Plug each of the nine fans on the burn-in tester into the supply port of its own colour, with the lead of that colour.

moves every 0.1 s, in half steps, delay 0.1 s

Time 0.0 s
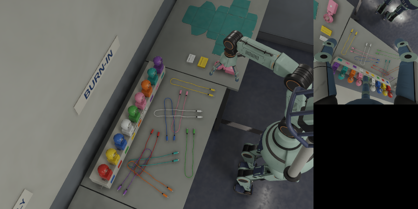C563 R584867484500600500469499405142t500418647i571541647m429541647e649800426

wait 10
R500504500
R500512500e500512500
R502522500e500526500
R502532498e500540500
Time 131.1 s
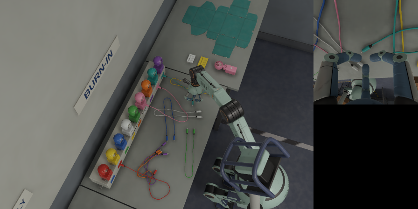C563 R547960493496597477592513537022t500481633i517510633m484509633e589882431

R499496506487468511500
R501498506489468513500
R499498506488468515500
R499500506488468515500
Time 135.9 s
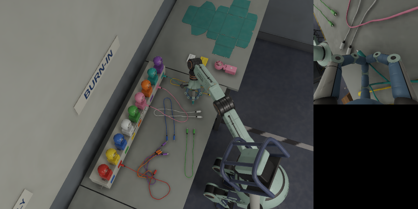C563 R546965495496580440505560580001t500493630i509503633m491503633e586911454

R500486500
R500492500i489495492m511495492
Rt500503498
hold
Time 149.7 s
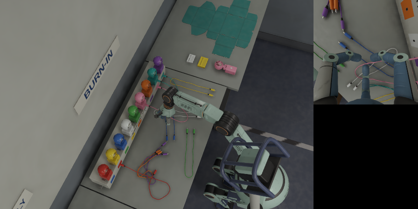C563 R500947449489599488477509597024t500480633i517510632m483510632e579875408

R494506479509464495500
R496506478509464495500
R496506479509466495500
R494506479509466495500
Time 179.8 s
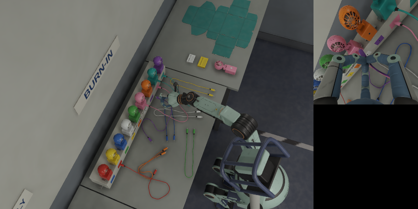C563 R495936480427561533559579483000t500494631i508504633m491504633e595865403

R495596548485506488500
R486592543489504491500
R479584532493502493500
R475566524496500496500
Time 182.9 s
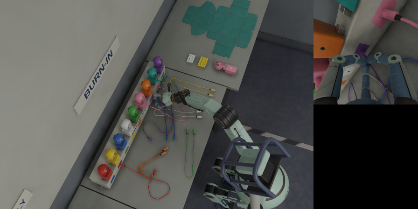C563 R484963494422557526552582476001t500496630i508506632m491506633e580881422

R490504503
R496504500
R500504498
R502504496
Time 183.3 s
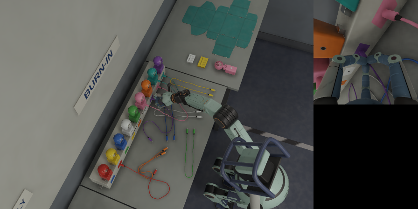C563 R484963494422557526552582476000t500495631i508505633m491505633e580881421

hold
R498502500
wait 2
Rt500505496i489494490m512494490
Rt500496499i498499495m503499495
Rt500485503i508505499m492505499
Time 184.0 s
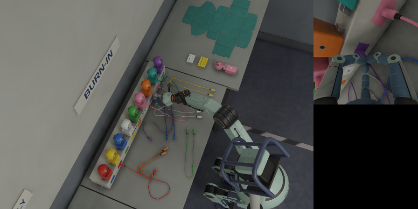C563 R484963494422557526552582476000t500495631i508505633m491504633e581881421

Rt500482502i512508500m488508500
Ri513508502m486509502
Ri508505501m492505501
hold
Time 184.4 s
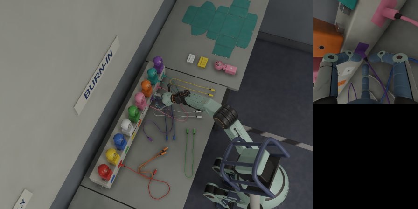C563 R484963494422557526552582476031t500477632i520512632m479512633e580881421

Ri501500500
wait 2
Rm501500500
hold
R513494495
R531484487
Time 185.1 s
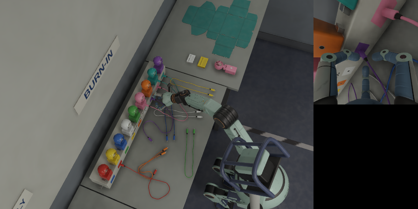C563 R485963494422557526552582476032t500476632i521512632m479512632e581880421

R546470479498508500500
R551456469494522501500
R548452463490530503500
R540458458488532503500
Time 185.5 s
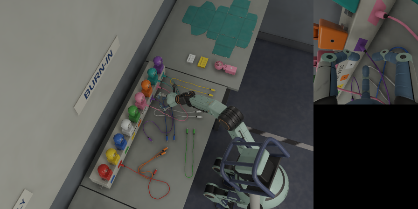C563 R494956489425557533548582468032t500476632i521512632m480512632e589870411

R531464455485534505500
R523468452485534505500
R517472451483532504500
R513476453483532506500
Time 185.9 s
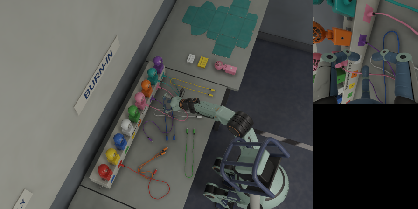C563 R501947478433559545533578447032t500476632i521512632m480512632e597863399

R509478453483532508500
R505484452481530506500
R501488450479530504500
R497492449478530504500
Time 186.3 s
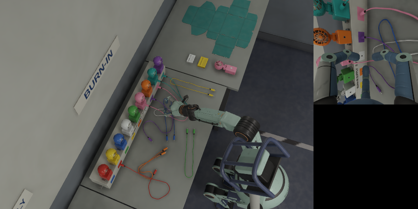C563 R503943468442563552515571431032t500476632i521512632m480512632e602860393

R495492451478528504500
R495494455478528504500
R493494455476528504500
R490494457476528504500
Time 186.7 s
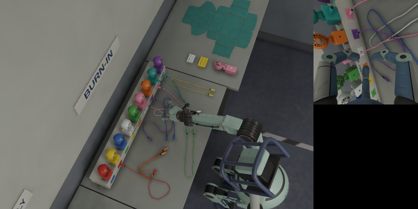C563 R502942458452570552496558418032t500476632i521512632m480512632e603860391

R488498457476526502500
R486500458476526500500
R484502460476526500500
R482504460476526500500
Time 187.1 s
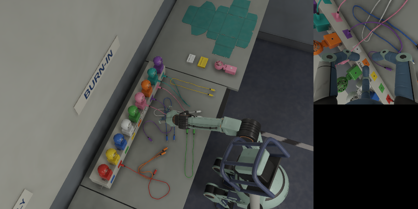C563 R500941450460578548481544412032t500476632i521512632m480512632e600861391

R482504464474526497500
R482506464474526495500
R480508464474526495500
R479510466474526495500
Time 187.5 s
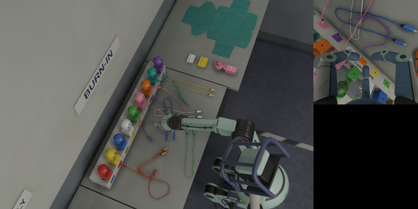C563 R496943441471587539464528411032t500476632i521512632m480512632e593864393

R477514468475526493500
R473516467475526493500
R471520469475524491500
R473522471475524491500
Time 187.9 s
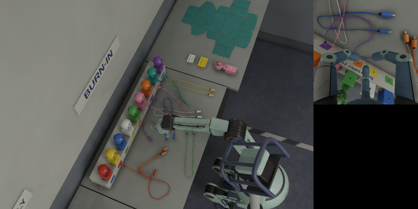C563 R491947432484596525446513417032t500476632i521512632m480512632e583869395

R469528473475524489500
R464532476475524489500
R460542480475524489500
R453552485475522489500
